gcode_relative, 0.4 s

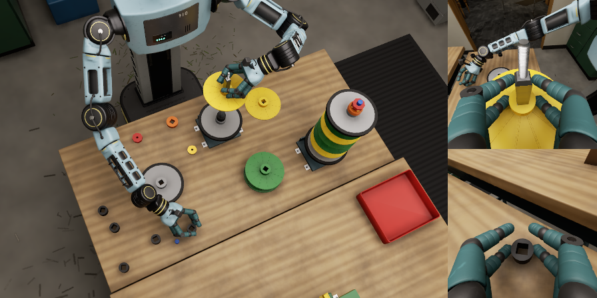R 724 -195 39, 69 52 -50, 60 -80 0, 19, tips 19 -19 130, 19 16 130, -19 23 131, -19 -23 131. L 401 62 352, -11 -86 -51, -99 13 0, 21, tips 19 20 129, 19 -17 129, -19 -26 131, -19 26 131. Base. Camera 982 -342 1589, -29 23 -93, 44 89 8

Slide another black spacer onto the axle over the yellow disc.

T1 G91 G1 X-36.5 Y31.3 Z68.1 A-0.1 B-0.2 C10.1 S14.0
T2 G91 G1 X-0.2 Y-0.1 Z-89.3 A0.0 B0.0 C0.0 S20.4
